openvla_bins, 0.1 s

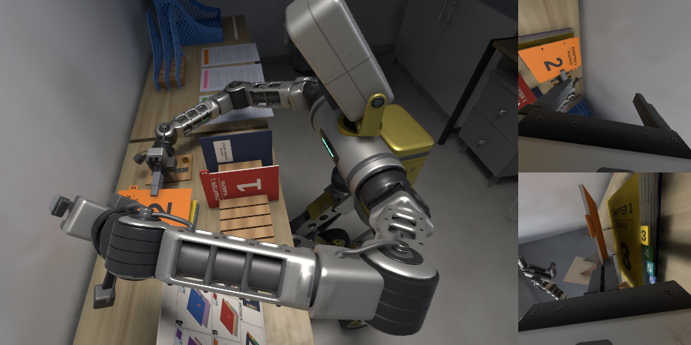R -293 59 841, 1 86 -51, 5 51 86, 3. L -270 72 493, -65 -6 76, -67 -43 -60, 110. Base. Camera 728, -5 -68 -74

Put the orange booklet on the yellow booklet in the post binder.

128 130 131 127 129 127 0 128 128 128 128 128 128 255 128 128 128
